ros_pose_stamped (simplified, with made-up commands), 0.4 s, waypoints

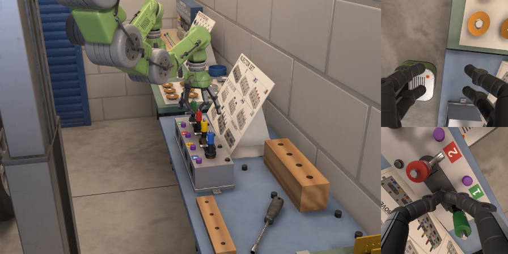R 394 236 144, 0 0 -100, -84 54 0, 0, tips 18 -6 145, 18 6 145, -18 73 147, -18 -74 147. L 280 542 199, 0 0 -100, 100 9 0, 55, tips 18 36 147, 18 -36 146, -18 -36 147, -18 37 146. Base. Camera 131 -1096 682, 16 90 -41, 98 -18 -2
right_pose: {position: {x: 0.3938, y: 0.2357, z: 0.1442}, orientation: {x: 0.478, y: -0.879, z: -0.002, w: 0.000}}
right_gripper: {position: 0.0000}
right_thumb: {thumb_x: 0.0184, thumb_y: -0.0064, thumb_z: 0.1454}
right_index: {index_x: 0.0184, index_y: 0.0058, index_z: 0.1454}
right_middle: {middle_x: -0.0184, middle_y: 0.0735, middle_z: 0.1469}
right_ring: {ring_x: -0.0184, ring_y: -0.0743, ring_z: 0.1469}
left_pose: {position: {x: 0.2801, y: 0.5424, z: 0.1987}, orientation: {x: 0.676, y: 0.737, z: 0.000, w: 0.003}}
left_gripper: {position: 0.0554}
left_thumb: {thumb_x: 0.0183, thumb_y: 0.0358, thumb_z: 0.1467}
left_index: {index_x: 0.0184, index_y: -0.0356, index_z: 0.1465}
left_middle: {middle_x: -0.0184, middle_y: -0.0362, middle_z: 0.1467}
left_ring: {ring_x: -0.0184, ring_y: 0.0365, ring_z: 0.1465}
base: {forward: 0.0000, left: 0.0000, turn_left: 0.000}

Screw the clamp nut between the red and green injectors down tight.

right_pose: {position: {x: 0.3781, y: 0.2379, z: 0.1443}, orientation: {x: 0.833, y: -0.553, z: -0.003, w: 0.002}}
right_gripper: {position: 0.0035}
right_thumb: {thumb_x: 0.0184, thumb_y: -0.0093, thumb_z: 0.1464}
right_index: {index_x: 0.0184, index_y: 0.0099, index_z: 0.1464}
right_middle: {middle_x: -0.0184, middle_y: 0.0738, middle_z: 0.1468}
right_ring: {ring_x: -0.0184, ring_y: -0.0742, ring_z: 0.1470}
left_pose: {position: {x: 0.2805, y: 0.5427, z: 0.1983}, orientation: {x: 0.676, y: 0.737, z: 0.000, w: 0.002}}
left_gripper: {position: 0.0552}
left_thumb: {thumb_x: 0.0183, thumb_y: 0.0358, thumb_z: 0.1460}
left_index: {index_x: 0.0184, index_y: -0.0357, index_z: 0.1464}
left_middle: {middle_x: -0.0184, middle_y: -0.0359, middle_z: 0.1467}
left_ring: {ring_x: -0.0184, ring_y: 0.0362, ring_z: 0.1467}
